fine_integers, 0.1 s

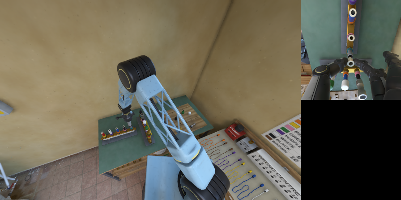R 530 446 213, 4 2 -100, 93 37 5, 11, tips 0 -19 176, 30 100 173, 0 15 178, -30 100 174. Base. Head 3 47. Camera 20 208 1104, 68 4 -73, 5 -100 0
53028,44575,21289,17509,25801,626,1108,0,-1933,17555,3034,10011,17330,0,1505,17806,-3034,10028,17406,0,0,0,538,8203

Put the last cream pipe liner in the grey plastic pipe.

53060,44502,20766,17426,25684,783,0,0,-1422,17392,3034,10059,17314,0,771,17493,-3034,10071,17346,6,4,2,534,8203
